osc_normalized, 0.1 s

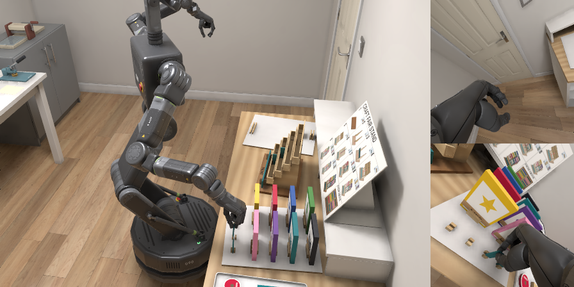R 62 -705 78, -9 -19 -98, 90 -44 0, 0, tips 15 38 124, 17 52 126, 6 44 65, -9 41 58, -21 40 53. L 368 430 361, 1 0 -100, -100 0 -1, 16, tips 15 -31 124, 24 -62 126, 6 -63 125, -10 -40 66, -21 -39 60. Base. Camera -343 -1623 1128, 28 77 -57, 94 -35 -1

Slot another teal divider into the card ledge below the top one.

[0.002, -0.004, 0.123, 0.000, 0.000, 0.000, 1.00, 0.000, 0.000, 0.000, 0.000, 0.000, 0.000, 0.000, 0.000, 0.000, 0.000, 0.000, 0.000, 0.000, 0.000, 0.000, 0.000, 0.000, 0.000, 0.000, 0.000, 0.000, 0.67, 0.000, 0.000, 0.000, 0.000, 0.000, 0.000, 0.000, 0.000, 0.000, 0.000, 0.000, 0.000, 0.000, 0.000, 0.000, 0.000, 0.000, 0.000]
